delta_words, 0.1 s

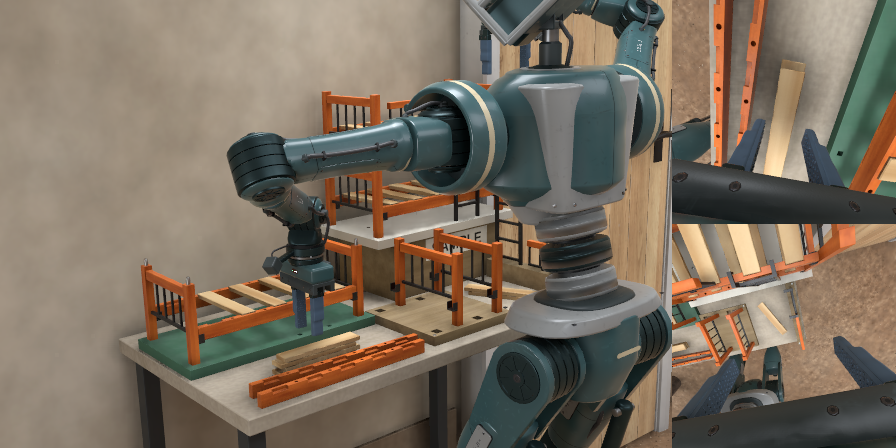R 371 124 1973, 0 100 -1, 80 0 60, 110. L -69 546 1522, 0 100 0, -57 0 82, 44. Base. Camera 1406, -1 23 97, 100 4 0

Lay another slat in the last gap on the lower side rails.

L right 1 down 3 ccw 3 B500500500
